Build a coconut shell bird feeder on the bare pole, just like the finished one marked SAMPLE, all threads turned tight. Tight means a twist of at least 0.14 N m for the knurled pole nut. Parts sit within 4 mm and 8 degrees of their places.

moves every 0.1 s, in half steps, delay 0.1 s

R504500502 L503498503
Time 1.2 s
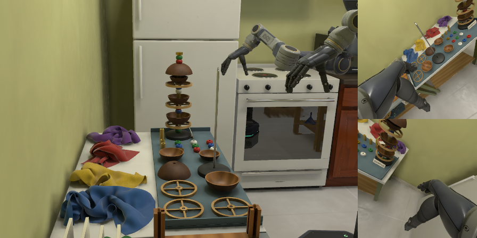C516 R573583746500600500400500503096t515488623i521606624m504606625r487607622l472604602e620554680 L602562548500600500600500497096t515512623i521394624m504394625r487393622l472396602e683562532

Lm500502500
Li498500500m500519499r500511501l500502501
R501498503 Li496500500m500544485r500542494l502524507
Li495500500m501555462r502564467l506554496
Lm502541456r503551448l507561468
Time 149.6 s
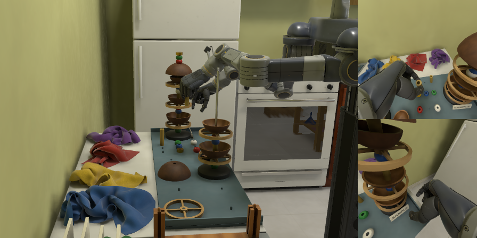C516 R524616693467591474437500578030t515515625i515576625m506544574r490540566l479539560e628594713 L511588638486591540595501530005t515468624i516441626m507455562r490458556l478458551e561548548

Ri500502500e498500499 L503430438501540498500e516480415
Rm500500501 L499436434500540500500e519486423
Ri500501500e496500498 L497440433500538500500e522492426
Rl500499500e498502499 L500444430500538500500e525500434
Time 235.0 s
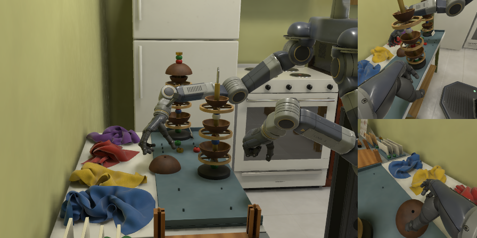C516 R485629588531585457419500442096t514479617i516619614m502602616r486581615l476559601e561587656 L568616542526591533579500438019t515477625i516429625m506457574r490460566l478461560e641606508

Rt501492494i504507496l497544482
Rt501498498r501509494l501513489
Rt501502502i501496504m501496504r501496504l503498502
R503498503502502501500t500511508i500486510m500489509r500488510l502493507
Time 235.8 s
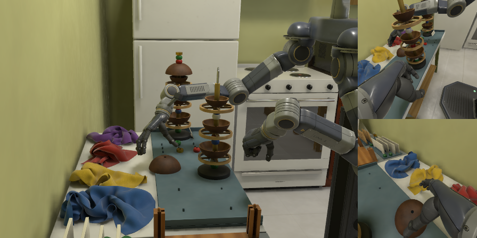C516 R485629588526588459415501448096t515477617i521616618m504619617r487618615l472615594e563588657 L568616542526591533579500438019t515477625i516429625m506457574r490460566l478461560e641606508

R502492501517526505500t500493496i500499501m500498502
R502496501520528504500t500499499m500499501e500500509
R504500500521528503500t500503502i500501500m500501500
R511504500518528504500t500506502i500498500m500499500
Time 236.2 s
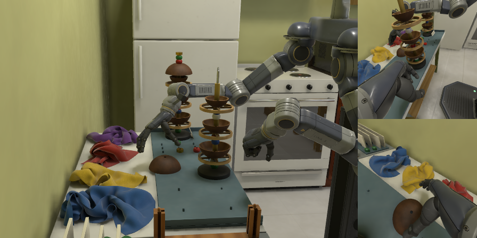C516 R484628589515593468406504466096t515474615i521616619m504617619r487617616l472613596e564591660 L568616542526591533579500438019t515477625i516429625m506457574r490460566l478461560e641606508

R518508499518528504500t500501500i500499500m500499501
R522516501517524505500t500501500m500499500
R522518501515518505500t500503502i500498501m500499500
R518522499510512502500t500500501i500501500m500499501
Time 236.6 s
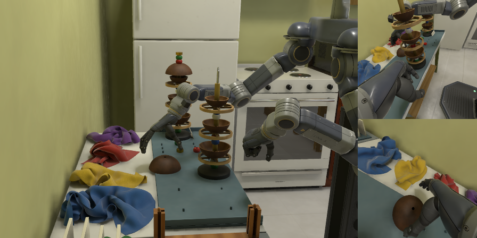C516 R487631589507597478401503485096t515478617i521615619m504616619r487617616l472613596e566592659 L568616542526591533579500438019t515477625i516429625m506457574r490460566l478461560e641606507

R509520500504506502500t500501501i500501500m500499501
R504514500t500499499
hold
hold
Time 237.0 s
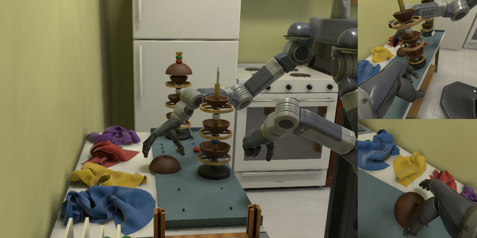C516 R489635588505598481401503490096t515479618i521615619m504615620r487617616l472613596e567594658 L568616542526591533579500438019t515477625i516429625m506457574r490460566l478461560e641606507

R503498503
hold
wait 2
R503512503
R503526503502500501500
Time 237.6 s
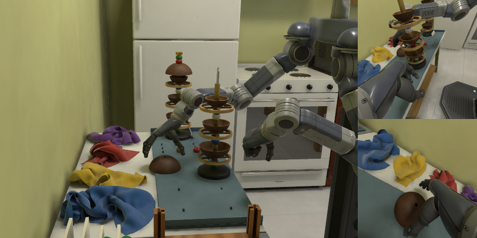C516 R489635589505598481401503490096t515479617i521615619m504615620r487617616l472613596e567594658 L568616542526591533579500438019t515477625i516429625m506457574r490460566l478461560e641606507

R505538504
R505542504m500501500
R503536503499500497500
R501520503501500494500
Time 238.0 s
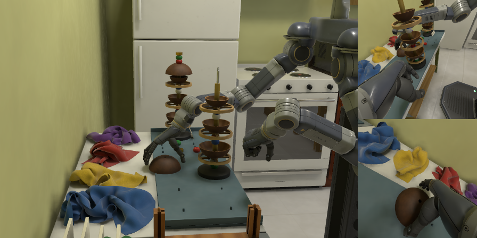C516 R489643589505598482401503490096t515479617i521615619m504616620r487617616l472613596e569596658 L568616542526591533579500438019t515477625i516429625m506457574r490460566l478461560e641606507

R499508502500500491500
R499504502500500491500
R501502503501500494500
hold
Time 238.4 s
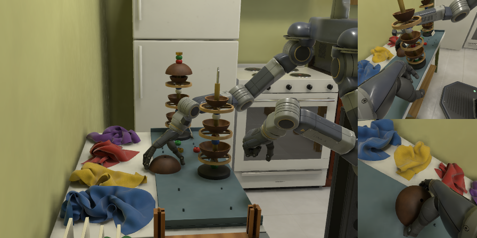C516 R489646589511598482401510489096t515479617i521615619m504616620r487617616l472613596e568595656 L568616542526591533579500438019t515477625i516429625m506457574r490460566l478461560e641606507

hold
Rt500503502i500495503m500495503r500495503l500496503
Rt500504502i500494503m500494503r500494503l500495503
Rt500504502i500494503m500494503r500494503l500493505
Rt500502502i500494503m500494503r500495503l500493505
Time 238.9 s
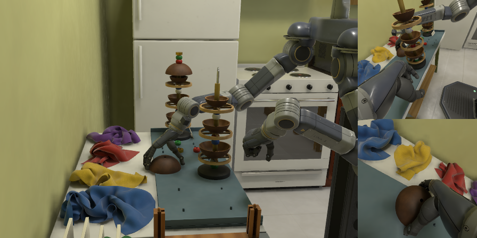C516 R489645589512598482401510489096t515481619i521612621m504614622r487613618l472608600e567595656 L568616542526591533579500438019t515477625i516429625m506457574r490460566l478461560e641606507

Rt500501501i500501500m500494503r500496503
Rt500503502m500494502r500496502
Ri500502499m500493502r500494501
Rt500501500r500494500l500501500
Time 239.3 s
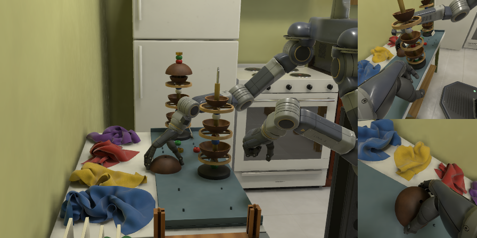C516 R489645589511598482401509489096t515482620i521610622m504610624r487608622l472601604e567595656 L568616542526591533579500438019t515477625i516429625m506457574r490460566l478461560e641606507

Rt500507502i500494502m500497501r500499500
Rt500519504i500489504m500494501r500498500
Rt500529505i500484504m500491501r500495501
Rt500529504i499485504m500489501
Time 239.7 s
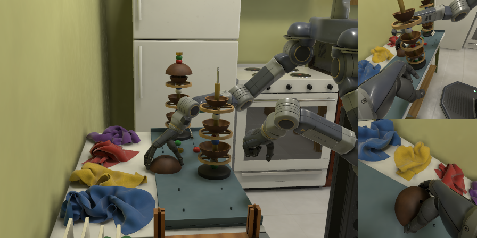C516 R489645589511598482401509489096t516484621i521608623m504609624r487605621l472601604e568595656 L568616542526591533579500438019t515477625i516429625m506457574r490460566l478461560e641606507

Rt499528504i499483505m500488502r501492502
hold
hold
Ri499484504
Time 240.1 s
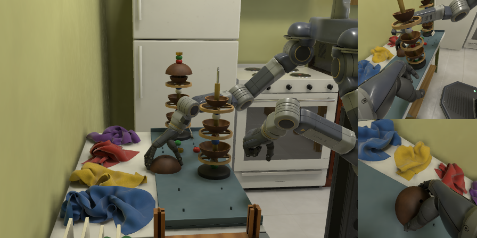C516 R489645589512598482401510489096t516486622i521608623m504609624r487605621l472601604e567595656 L568616542526591533579500438019t515477625i516429625m506457574r490460566l478461560e641606507

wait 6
Rt497527503m501487501
R504496502
R504486502
R501478503
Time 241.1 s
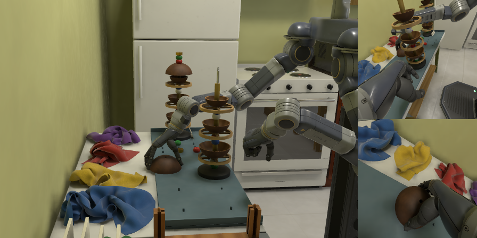C516 R489645589512598482401511489096t517487622i521608623m504609624r487606621l472601604e567594656 L568616542526591533579500438019t515477625i516429625m506457574r490460566l478461560e641606507

R501476503
R502482501
Rt496525503m501486502
hold
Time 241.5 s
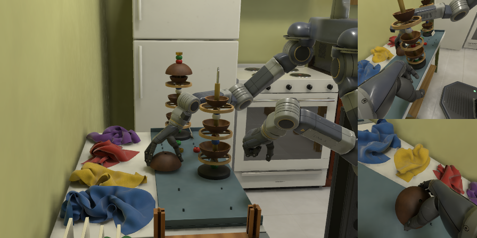C516 R489641589512598482401510489096t516487622i521608623m504610624r487606621l472601604e567594656 L568616542526591533579500438019t515477625i516429625m506457574r490460566l478461560e641606507

hold
R501498503
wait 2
R503486503e494490504
R505470504e490488507
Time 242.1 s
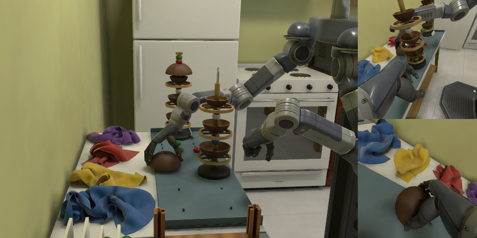C516 R489641589512598482401510489096t516487622i521608623m504610624r487606621l472601604e567594656 L568616542526591533579500438019t515477625i516429625m506457574r490460566l478461560e641606507

R508446508500494500500
R510424511500488500500
R513406519500482500500
R519402526500478500500t495524503i498484504m502486502r502491502
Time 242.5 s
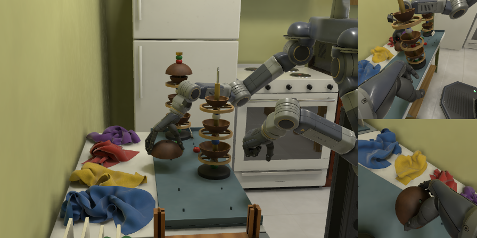C516 R491628591513598483402510484096t516487622i521608623m504610624r487606621l472601604e565591659 L568616542526591534579500438019t515477625i516429625m506457574r490460566l478461560e641606508

R520398529500474500500e482470531
R519398530501470498500e476460529
R516396529501470498500
R510396526499470497500
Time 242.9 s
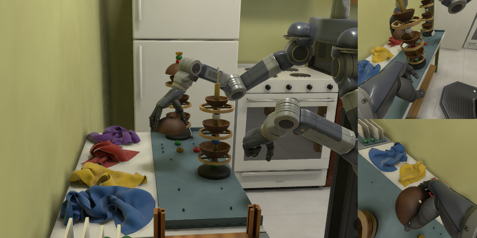C516 R494606597516598486407510465096t515487622i521608623m504610624r487606621l472601604e562586666 L568616542526591533579500438019t515477625i516429625m506457574r490460566l478461560e641606508

R506394522500472500500
R503394519500472500500
R503394512500474500500
R507392505500476500500t498524503e473424492
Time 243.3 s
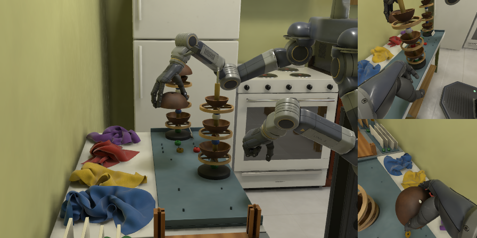C516 R495583602518598490417510446096t515487622i521608623m504609624r487606621l472601604e556574667 L568616542526591533579500438019t515477625i516429625m506457574r490460566l478461560e641606507

R517394497500476500500
R527398488501476498500
R543406477501478498500
R556416468500480500500
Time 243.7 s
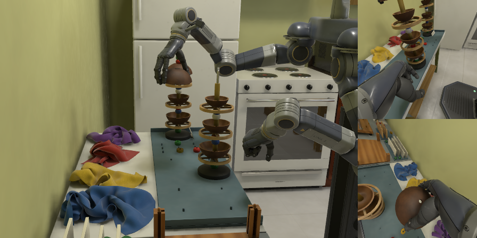C516 R499561600521598494428511432096t515487622i521608623m504610624r487606621l472601604e551559664 L568616542526591533579500438019t515477625i516429625m506457574r490460566l478461560e641606508

R568430460500480500500
R577440455500482500500
R582450453498484499500e497472477
R585460452498484499500t498523503i497485504m501485502r501490502e499470493
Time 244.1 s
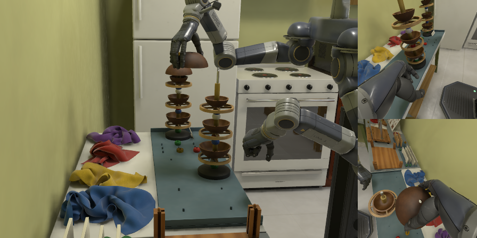C516 R514546591521598496438510422096t515487622i521608623m504609624r487606621l472601604e549550658 L568616542526591533579500438019t515477625i516429625m506457574r490460566l478461560e641606508

R585474452500486500500e500466500
R581486455500488500500e500476496
R561506466498490499500
R539528480
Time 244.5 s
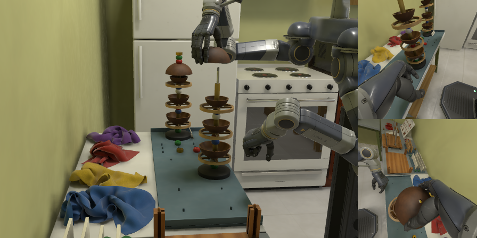C516 R532542580521598499447510416096t516487622i521608623m504609625r487606621l472601604e549544657 L568616542526591533579500438019t515477625i516429625m506457574r490460566l478461560e641606508

R518542493
R506546501
R501540503
R503530503
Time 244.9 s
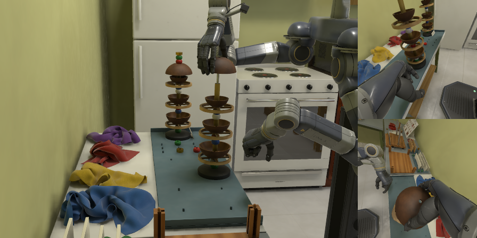C516 R535551578521598498448510415096t516487622i521608623m504609625r487606621l472601604e549551657 L568616542526591533579500438019t515477625i516429625m506457574r490460566l478461560e641606508

R503514503500498500500t497522503m502485502r502490502
hold
hold
hold
hold
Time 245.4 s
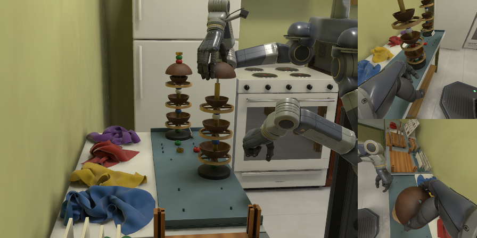C516 R535554578522598499448510415096t516486622i521608623m504609625r487605621l472601604e550554658 L568616542526591533579500438019t515477625i516429625m506457574r490460566l478461560e641606508

hold
Rt496522503
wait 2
R501502503499500497500
R501504503498500495500
R501506503496500494500
R501506503
R501504503499500497500
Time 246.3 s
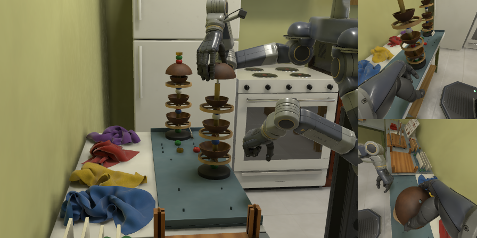C516 R535555578525597497449511415096t516486622i521608623m504609625r487605621l472601604e550555658 L568616542526591533579500438019t515477625i516429625m506457574r490460566l478461560e641606508

hold
hold
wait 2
Rt495521503m503485502r502489502
hold
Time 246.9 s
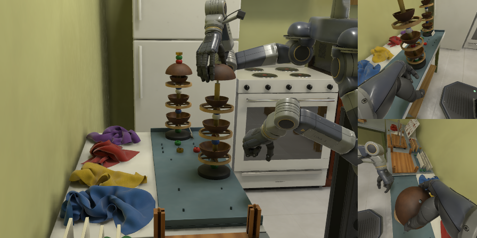C516 R535556578526597497449511415096t516486622i521608623m504609625r487605621l472601604e550556658 L568616542526591533579500438019t515477625i516429625m506457574r490460566l478461560e641606508

hold
R503500503
R503502503
R501504503
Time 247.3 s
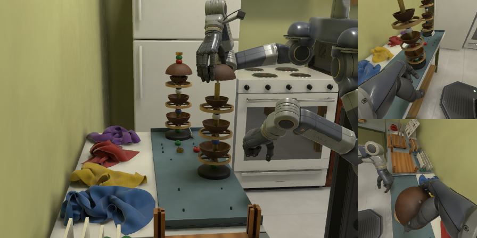C516 R535556578526597497449511415096t515486622i521607624m505609625r487605622l472601604e550556658 L568616542526591533579500438019t515477625i516429625m506457574r490460566l478461560e641606508

R501506503
R503506503
R503506503
R503506503
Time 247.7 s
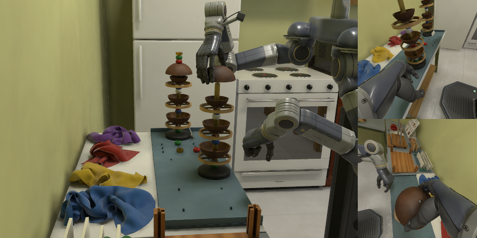C516 R535557579526597497449511415096t515486622i521607624m505609625r487605622l472601604e550557658 L568616542526591533579500438019t515477625i516429625m506457574r490460566l478461560e641606508

R503506503t497522503i497487503m502486502
R503504503
hold
hold
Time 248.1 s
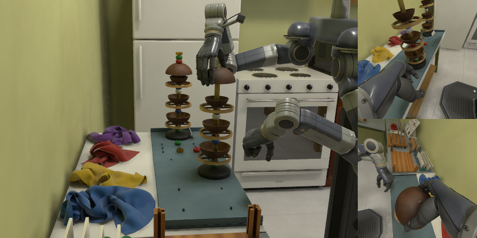C516 R535559579526597497449511415096t515486622i521607623m505609625r487605622l472601604e550558659 L568616542526591533579500438019t515477625i516429625m506457574r490460566l478461560e641606508

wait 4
R501508503
R502520501
R502536501
R503546503t498522503r501489503
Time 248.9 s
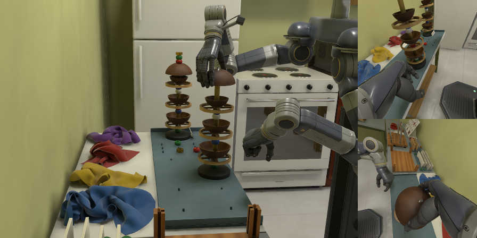C516 R535561579526597497449511415096t515486622i521607623m504609625r487605622l472601604e551560659 L568616542526591533579500438019t515477625i516429625m506457574r490460566l478461560e641606508

R503540503e508528517
R501526503t498515504i498490503m501489502r501492502l500501500
R503512503t499505502i499497501m500496501r501497500
Rt499500500i500501499m500501499r500501499
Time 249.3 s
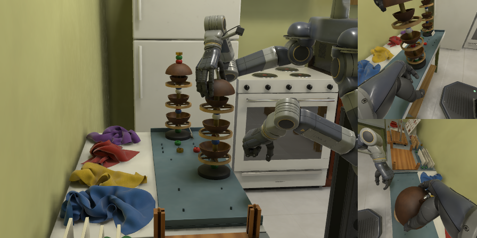C516 R535569579526597497449511415096t516485622i521607623m504608625r487605622l472601604e552566661 L568616542526591533579500438019t515477625i516429625m506457574r490460566l478461560e641606508

Rt499500500i500503498m500504498r500504499l500501499
R503498503t500499500i500504498m501504498r500504499l500502499
Rt500498499i500505497m501504497r500504498l500503498
Rt500491495i500512492m500510493r500511493l501510494
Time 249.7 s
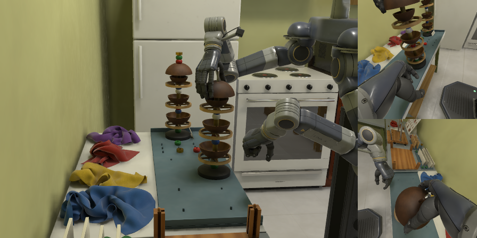C516 R535570579526597497449511415096t515483621i521609622m504612624r487608621l472602603e552566661 L568616542526591533579500438019t515477625i516429625m506457574r490460566l478461560e641606507

Rt501489493i500512492m499509493r501509494l500513490
Rt499492495i500507496r501509495
Rt497497497i500501499m500501498r500505497l499507494
Rt499500499i500498501r500503498l499503497
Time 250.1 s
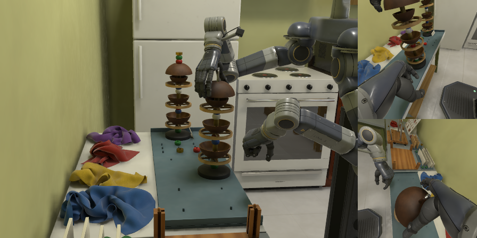C516 R535570579526597497449511415096t516473615i521622614m504621617r488618615l472614595e552566661 L568616542526591533579500438019t515477625i516429625m506457574r490460566l478461560e641606507

hold
hold
hold
R502488501
R503476503
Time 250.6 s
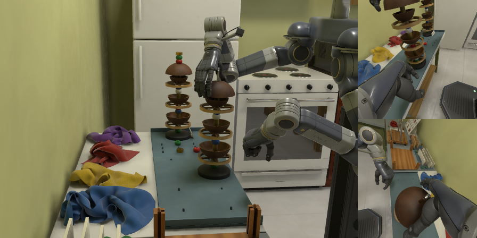C516 R535570579526597497449511415096t515473614i521620615m504620616r488621613l472615594e552566661 L568616542526591533579500438019t515477625i516429625m506457574r490460566l478461560e641606507

R503458503
R501448503
R497454507497504501500
R487470519497506503500
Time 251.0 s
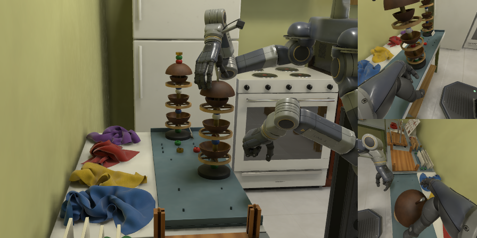C516 R535562579526597497449511415096t515473614i521620615m504620616r488621613l472615594e551561659 L568616542526591533579500438019t515477625i516429625m506457574r490460566l478461560e641606507

R473494536496512505500
R463518549493516506500
R463534554493516506500
R469538550495514507500e518536549
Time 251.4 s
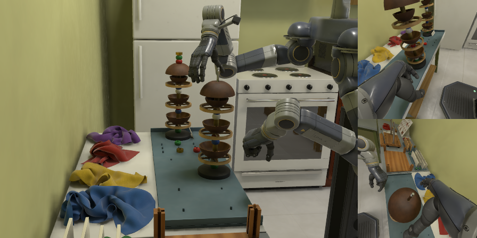C516 R529560585522597491442506419096t515473614i521620615m504620616r488621613l472615594e552562665 L568616542526591533579500438019t515477625i516429625m506457574r490460566l478461560e641606507

R482532536498510505500
R490520522498506504500
R498508510
R501502503500502500500
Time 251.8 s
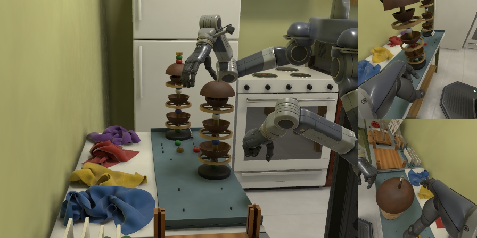C516 R524567593518598487435502424096t515473614i521620615m504620616r488621613l472615594e555568673 L568616542526591533579500438019t515477625i516429625m506457574r490460566l478461560e641606507

hold
hold
hold
Rt500502501i499498502m500493502r500498501
Rt502506504i497494505m499463501r499481504l500497503
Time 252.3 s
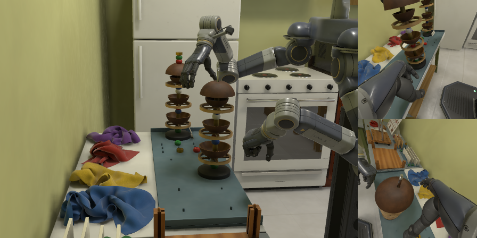C516 R523568593518597487434502424096t515473614i521620615m504620616r488621613l472615594e555569673 L568616542526591533579500438019t515477625i516429625m506457574r490460566l478461560e641606507

Rt501510506i495489507m500435482r500438494l502466512
Rt497513507i495488506m502436462r502426467l506432496
Rt500509505i497491504m503462463r503445451l507432465
Rm502487478r502479461l504460457
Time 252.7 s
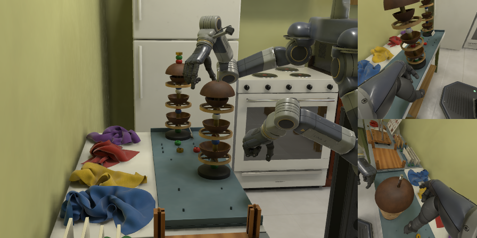C516 R523568593518597487434502424080t514484621i516608622m505550591r488549595l476561601e555569673 L568616542526591533579500438019t515477625i516429625m506457574r490460566l478461560e641606507

Rt501502501r501496486l502491470
Rm500499494r500500498l501500492
Rr500500498l501500498
R503500503t500504501i500491502r500500496l500500497
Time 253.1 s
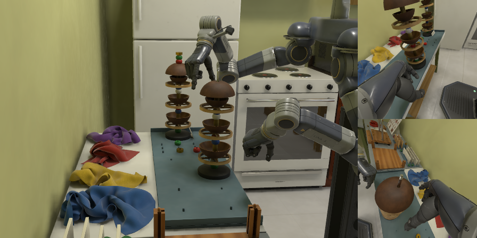C516 R523568593518598487434502424072t515487623i515606624m506544576r490540570l479539563e555569673 L568616542526591533579500438019t515477625i516429625m506457574r490460566l478461560e641606507

R500508509t500512502i500483502
R496518518500504500500t500511501i500484501
R493536532500508500500t500513500i500489500
R491554544501510503500t500510500i500489500
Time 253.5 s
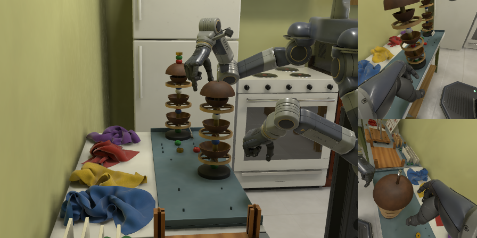C516 R523571595518598487433502426053t515499625i515589625m506544574r490540566l478539560e556570674 L568616542526591533579500438019t515477625i516429625m506457574r490460566l478461560e641606507

R489570554501512503500t500512500i500488500
R489576559499514502500t500513500i500496500
R493580560499514502500i500496500
R496582559502514501500t500505500i500492499r500501499e559556535
